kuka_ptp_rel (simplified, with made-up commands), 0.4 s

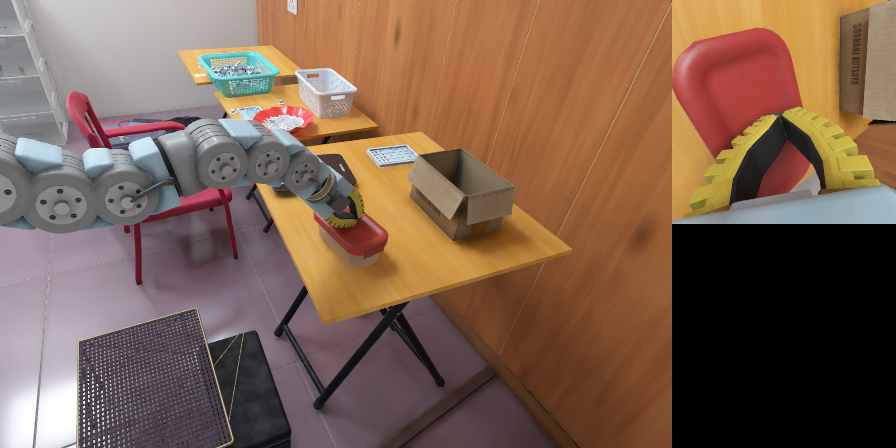R joints -8 8 4 19 9 -19 87, 796 57 73, 66 10 -75, 74 11 67, 0. Torso joints 318. Camera 436 -535 574, 38 70 -60, 90 -43 6

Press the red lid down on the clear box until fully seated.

PTP_REL {A1 0.05, A2 -1.40, A3 1.45, A4 4.56, A5 1.52, A6 -3.85, A7 3.01}
GRIP(40.0)
